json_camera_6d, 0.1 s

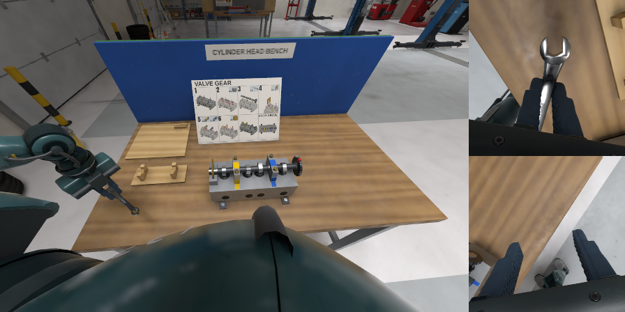R 472 -26 258, 20 44 88, 76 50 -42, 58. L -364 111 470, 3 67 75, 54 -64 55, 14. Base. Head 10 49. Camera 571, 0 -66 -75
{"right": {"position": [0.472, -0.026, 0.258], "rotation": [0.621, -0.747, 0.236, 0.759, 0.497, -0.422], "gripper": 0.058}, "left": {"position": [-0.364, 0.111, 0.470], "rotation": [-0.842, -0.387, 0.376, 0.539, -0.637, 0.551], "gripper": 0.014}, "base": [0.000, 0.000, 0.000], "head": [0.177, 0.849]}

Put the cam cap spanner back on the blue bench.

{"right": {"position": [0.472, -0.026, 0.258], "rotation": [0.621, -0.748, 0.236, 0.758, 0.497, -0.422], "gripper": 0.058}, "left": {"position": [-0.386, 0.140, 0.486], "rotation": [-0.967, -0.184, 0.175, 0.253, -0.727, 0.639], "gripper": 0.000}, "base": [0.000, 0.000, 0.000], "head": [0.177, 0.849]}
